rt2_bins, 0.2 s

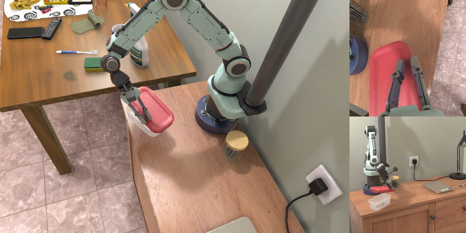R 297 20 130, -37 45 -81, 90 40 -19, 11. Camera 431 510 803, -27 -55 -79, -94 33 9

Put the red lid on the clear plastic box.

0 127 124 127 128 128 131 255
